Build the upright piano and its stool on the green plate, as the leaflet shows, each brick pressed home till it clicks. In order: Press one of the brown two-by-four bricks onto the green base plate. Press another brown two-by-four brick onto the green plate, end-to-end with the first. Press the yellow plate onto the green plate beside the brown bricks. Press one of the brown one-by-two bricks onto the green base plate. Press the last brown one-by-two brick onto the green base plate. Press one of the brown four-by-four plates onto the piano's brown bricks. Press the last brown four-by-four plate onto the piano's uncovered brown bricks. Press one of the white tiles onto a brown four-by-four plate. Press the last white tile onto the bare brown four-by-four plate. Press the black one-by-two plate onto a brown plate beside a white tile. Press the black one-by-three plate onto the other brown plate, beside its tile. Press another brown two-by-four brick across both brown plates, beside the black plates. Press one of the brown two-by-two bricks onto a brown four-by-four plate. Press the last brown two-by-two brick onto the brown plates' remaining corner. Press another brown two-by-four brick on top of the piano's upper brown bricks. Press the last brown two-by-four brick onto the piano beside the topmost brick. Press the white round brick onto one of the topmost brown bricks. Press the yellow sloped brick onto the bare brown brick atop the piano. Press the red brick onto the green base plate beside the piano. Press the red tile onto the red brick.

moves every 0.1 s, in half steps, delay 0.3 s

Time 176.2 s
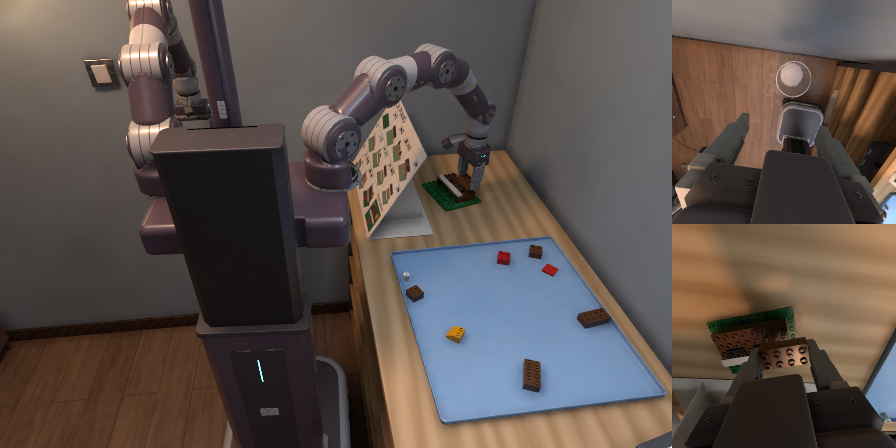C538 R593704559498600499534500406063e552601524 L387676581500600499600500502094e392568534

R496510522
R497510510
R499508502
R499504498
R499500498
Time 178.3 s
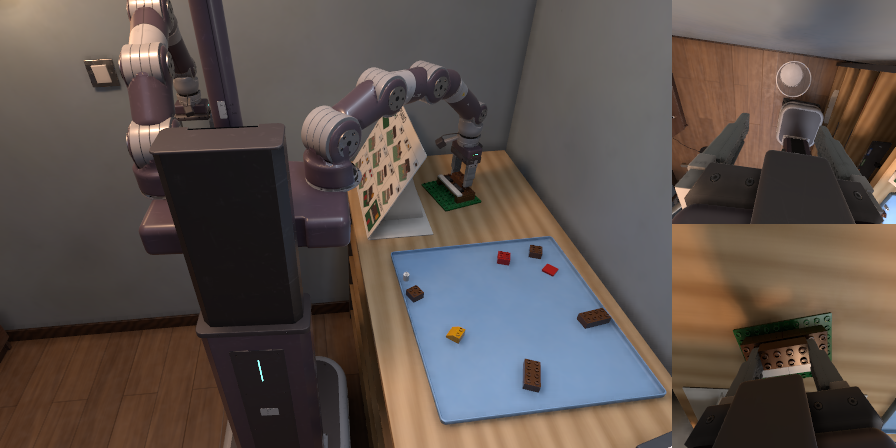C538 R592711570498600500534500406063e551614532 L387676581500600499600500502094e392568534

hold
hold
hold
R499510498
R499500498500500500510
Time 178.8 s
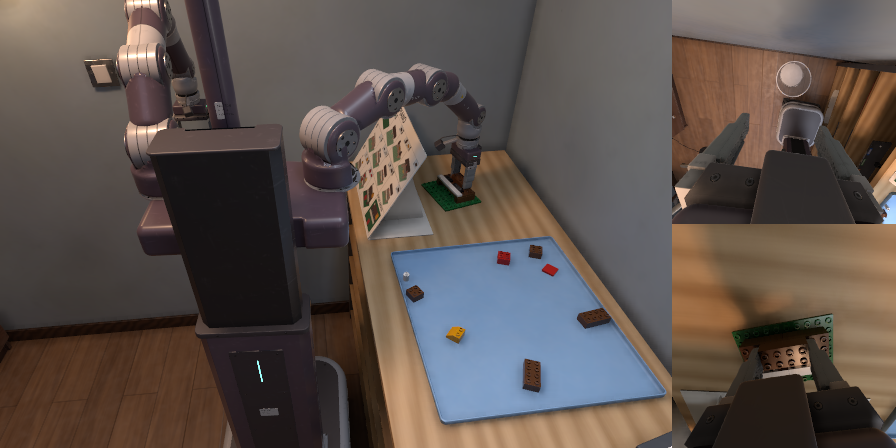C538 R592712570500600500534500406063e551615532 L387676581500600499600500502094e392568534

R499498498500500500508
R499496498
hold
R497490495
R501472490500498500500
R506454479500496500500
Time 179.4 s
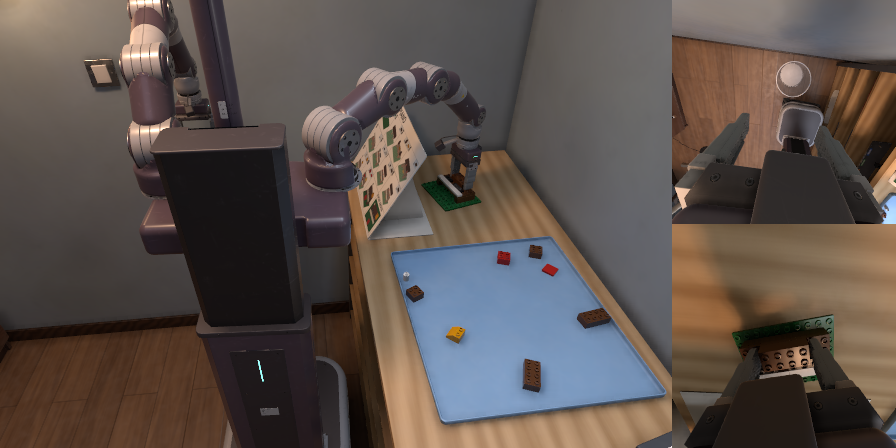C538 R592712571499600500534500406071e551614532 L388676582500600499600500502094e392568534

R520452449502488501500
R533460422502478499493
R540474405502474499500
R543484402502472499486
R543494402503468497500
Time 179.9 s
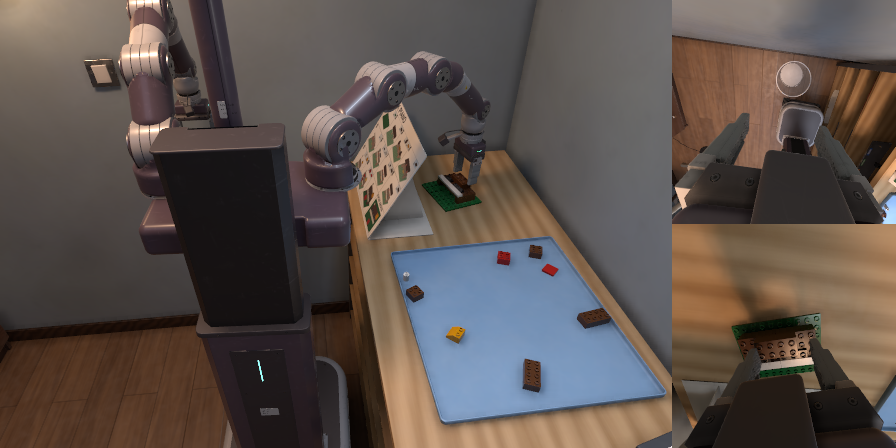C538 R594704565500600501538501408071e552606528 L387676582500600499600500502094e392568534

R541500401503466497494
R543502402503466497500
R543506402503464495500
R543508402503464495500
R541508401503464495500
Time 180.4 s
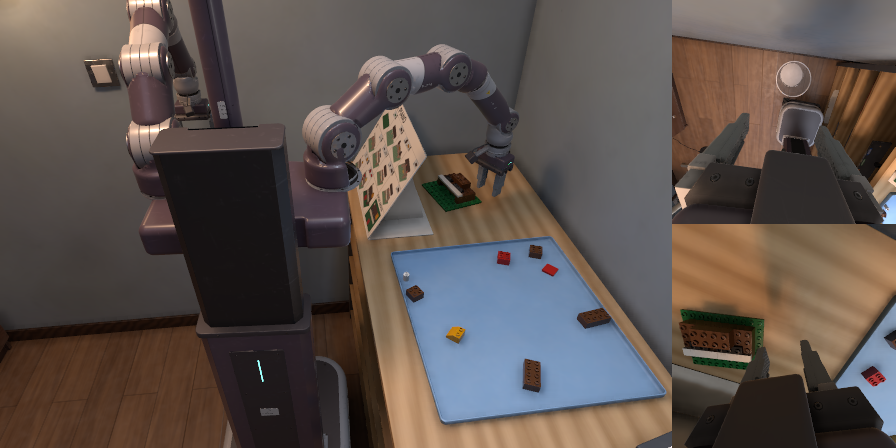C538 R606701539501600504563503422046e559598512 L387676581500600499600500502094e392568534

R542512404502466494500
R542514405502470494500
R538514413502476494500
R533516422501478496500
R527516439501484496500
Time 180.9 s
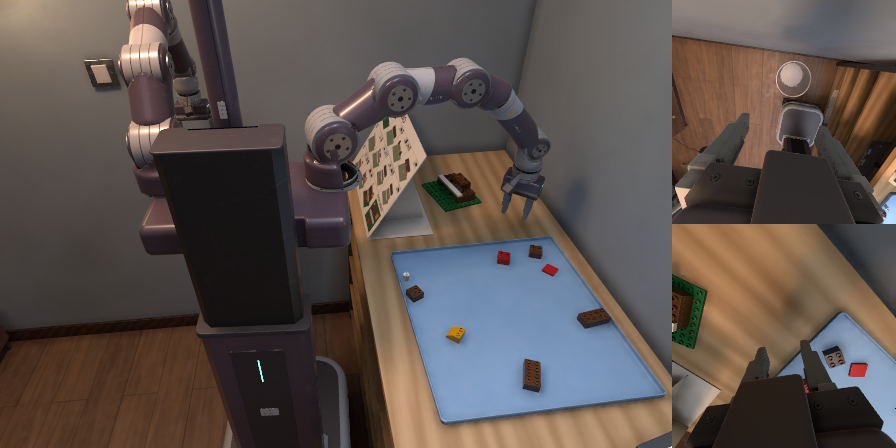C538 R618704512502600509585503448046e565602495 L387676581500600499600500502094e392568534

R519516453501488496500
R513516468499492496500
R507514483499496498500
R502508492
hold
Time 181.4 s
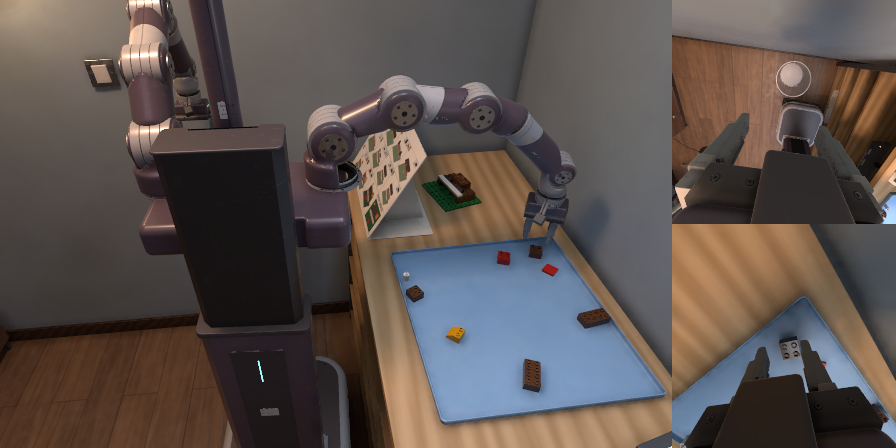C538 R627709493503599511594501465046e569610483 L387676581500600499600500502094e392568534

hold
hold
hold
R494510498500498500500
R490522499500494500500
R492524498
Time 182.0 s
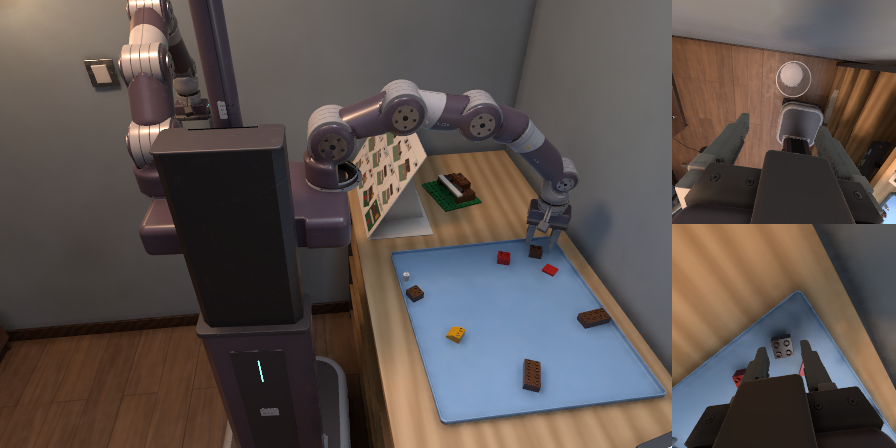C538 R628711491504599511594500466046e570613482 L387676581500600499600500502094e392568534

R496520499
R498512499
hold
hold
R499496498500500500460
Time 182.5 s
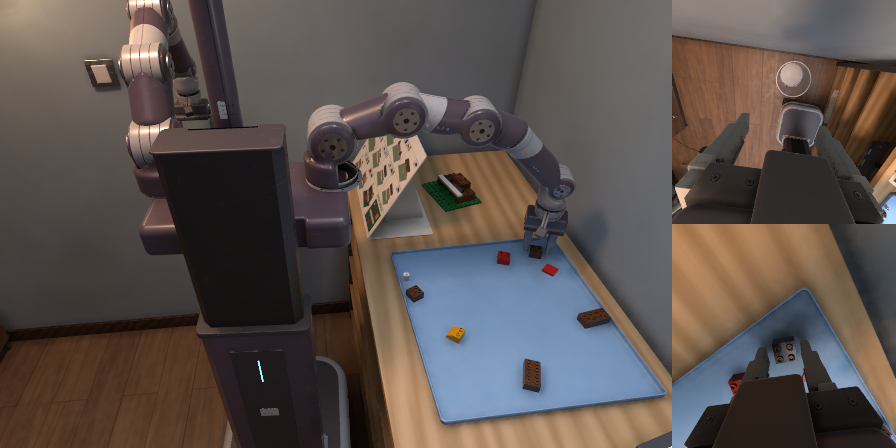C538 R627716491503599511595500469046e570617482 L387676581500600499600500502094e392568534

R499498498500500500460
R499498498500500500470
hold
hold
hold
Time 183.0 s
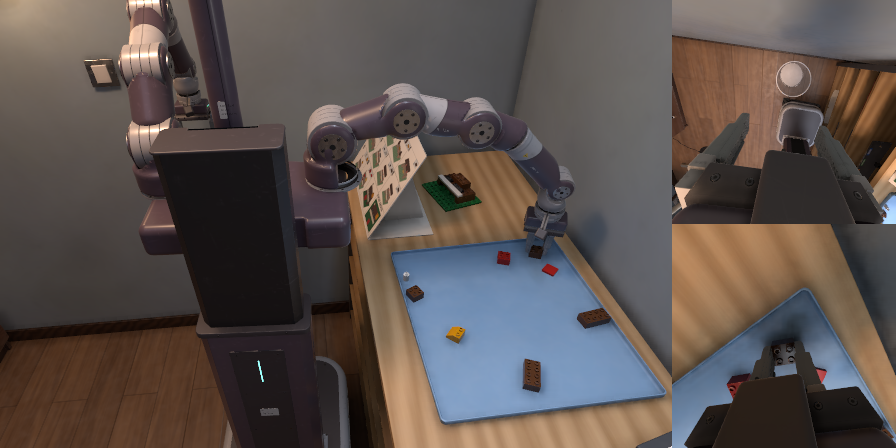C538 R627717491503599511595500469031e570617482 L387676581500600499600500502094e392568534

hold
hold
R491480512500498500500
R484460531500494500500
R473454557500490500500
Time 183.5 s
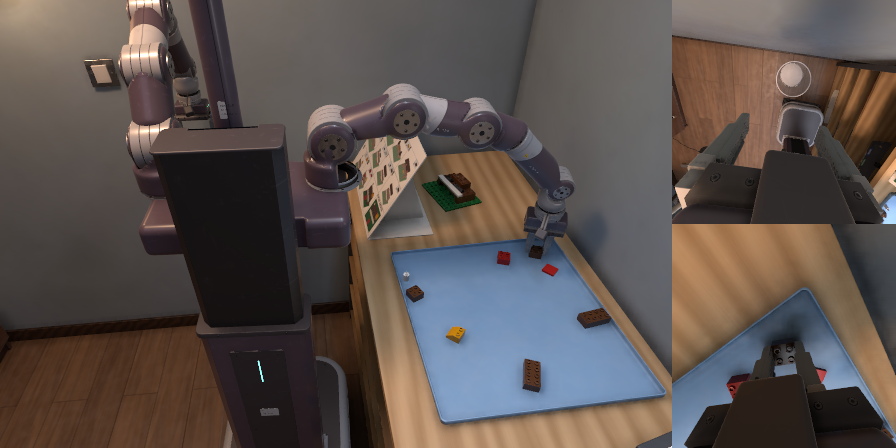C538 R627717491503599511595500469031e570617482 L387676581500600499600500502094e392568534

R463458579500486500500
R458462590500482500500
R457468592499482502500
R457472594501480502500
R456474596501478502500
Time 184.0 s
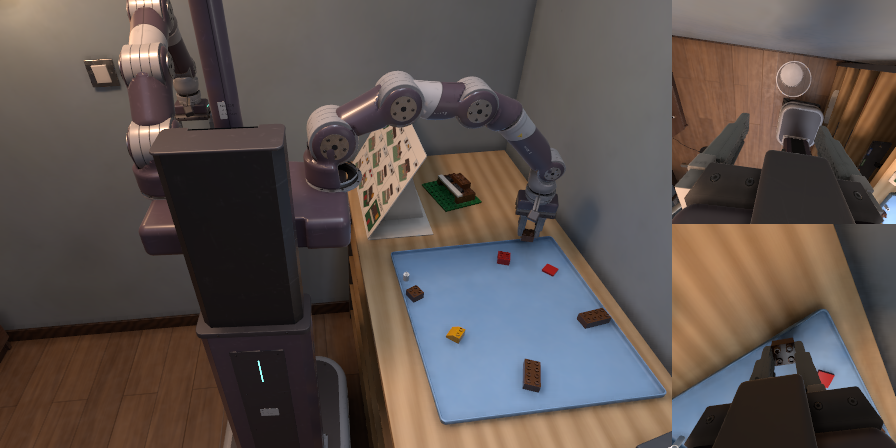C538 R622709503504599510597499476031e567606489 L387676581500600499600500503094e392568534

R457476594499476502500
R456476596500476500500
R454478595502476501500
R457478594501476502500
R457482594501476502500
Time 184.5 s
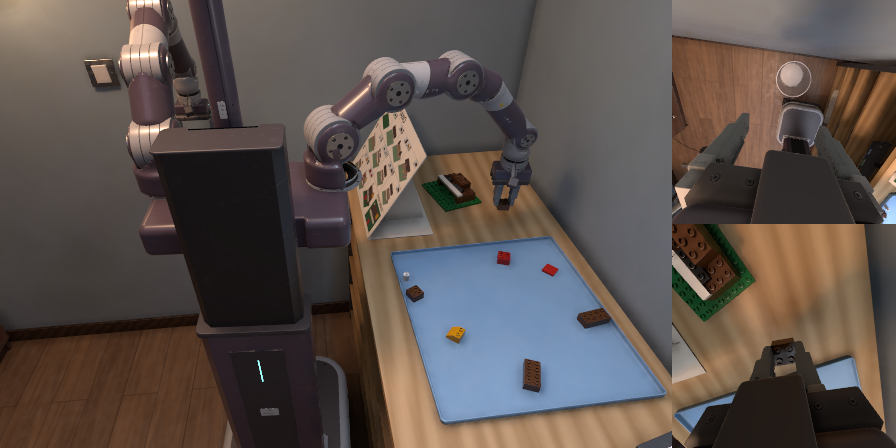C538 R611701529501600510600499495031e561598505 L387676581500600499600500502094e392568534

R456484596502478501500
R458486596502480499500
R457490592500480500500
R461494585500482500500
R466498574502486501500
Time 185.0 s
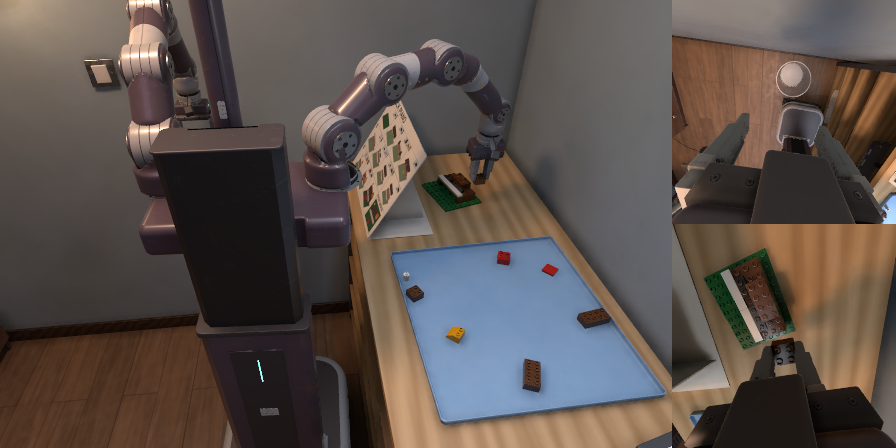C538 R599697556498599510599500517031e554597519 L387676581500600499600500502094e392568534

R473506557504490501500
R478512544502492501500
R487520527
R492526514502496501500
R495520505
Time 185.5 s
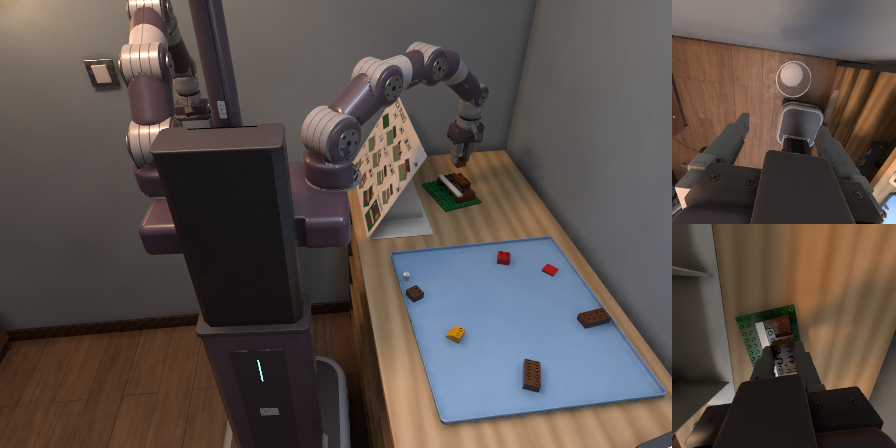C538 R589696577496600509595500531031e548602531 L387676581500600499600500502094e392568534

R498512499
hold
hold
hold
hold
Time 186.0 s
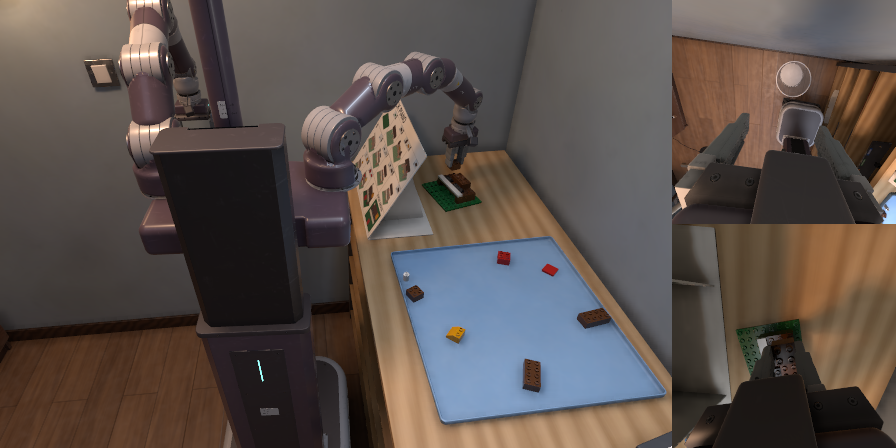C538 R587702582496599510594501534031e548609534 L387676581500600499600500502094e392568534

R499500496
R501504496
R501512498
R499516498
R497518495501500498500
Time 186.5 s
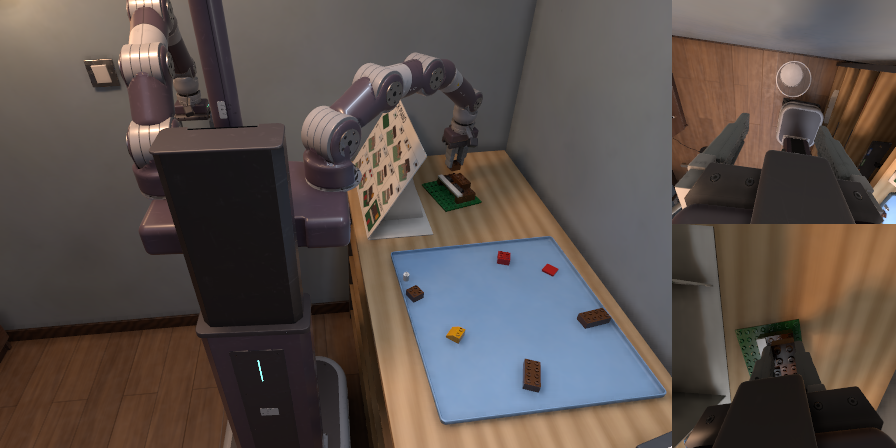C538 R587703582496599510594500534031e548609534 L387676581500600499600500502094e392568534

R497518495
R497512495
R497508497
R499508498
R499512498
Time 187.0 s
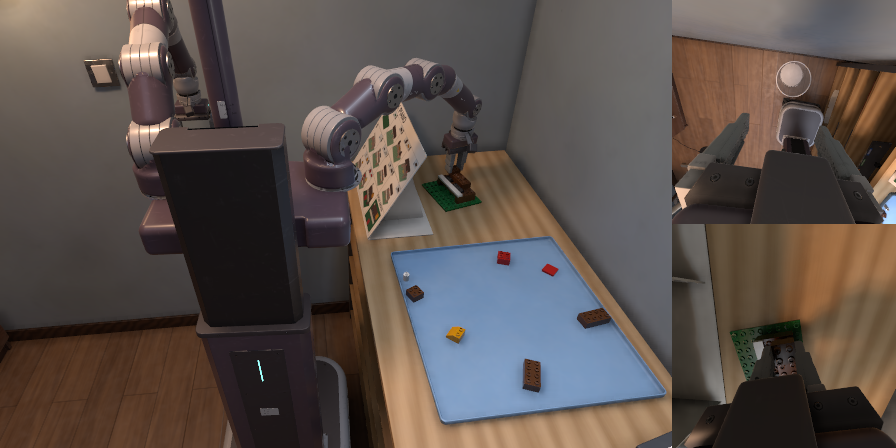C538 R588708581496599510594500534031e548613534 L387676581500600499600500502094e392568534

R499518498
R499522498
R497522497498500499500
R497520497
hold
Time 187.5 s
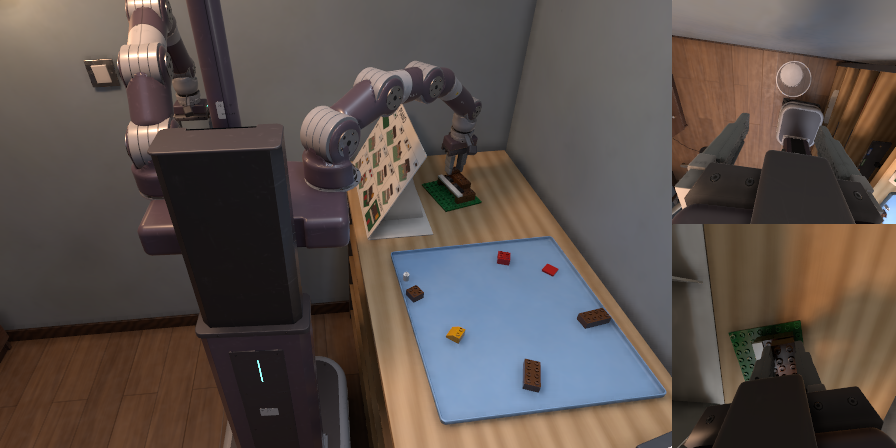C538 R588709581496599510594500534031e549615534 L387676581500600499600500502094e392568534

hold
R497506497
R497494497
R497490497
R497490495
hold
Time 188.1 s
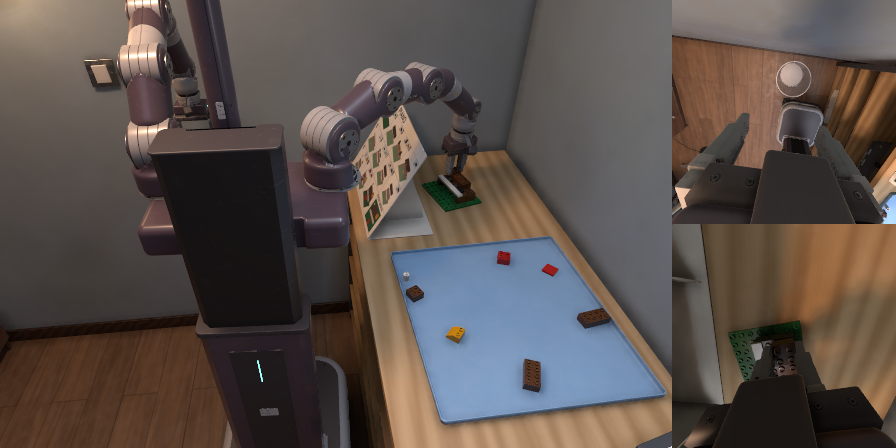C538 R588709581497599510594500534031e549615534 L387676581500600499600500502094e392568534

hold
R498502499
R498508499
R499510498
R499510498
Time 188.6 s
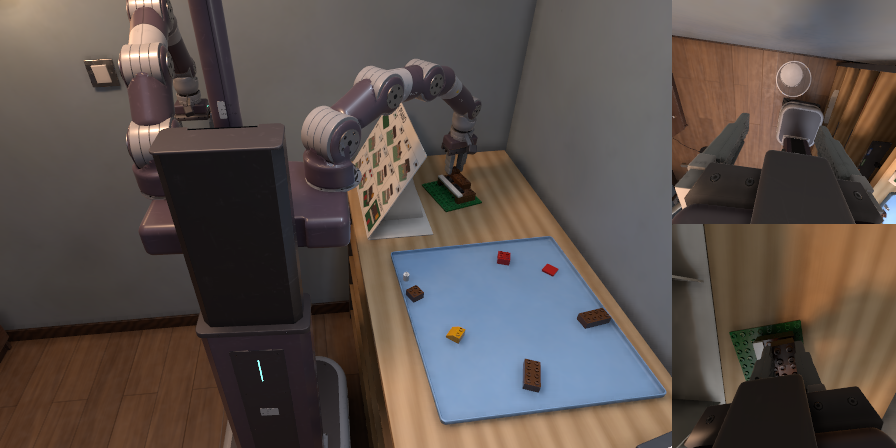C538 R587708581496599510594500534031e548613534 L387676581500600499600500503094e392568534

R499514498
R499520498
hold
hold
hold
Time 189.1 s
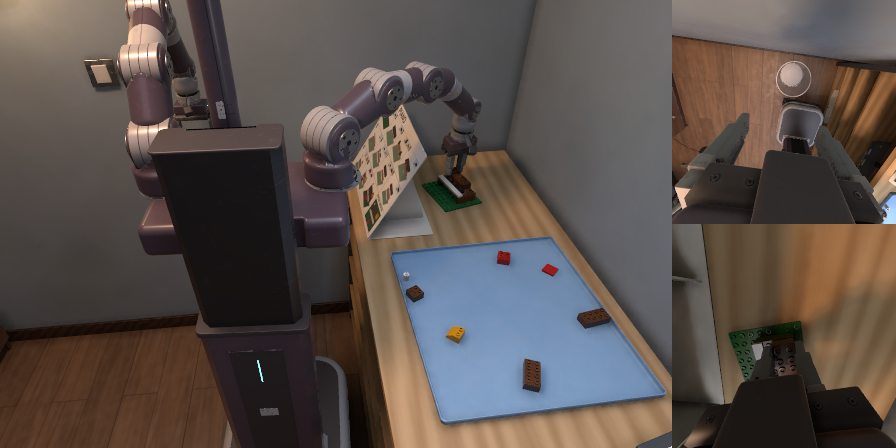C538 R587709581496599510594500534031e549615534 L387676581500600499600500502094e392568534

R497508497
R497496497
R497492495
R500490494
hold
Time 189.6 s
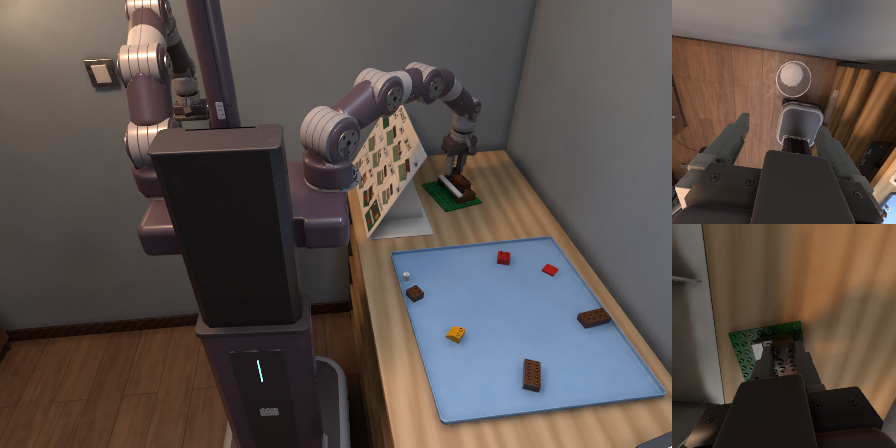C538 R587709581497599510594500534031e549615534 L387676581500600499600500502094e392568534

R499496496
R499502498
R498506499
R498508499
R499510498
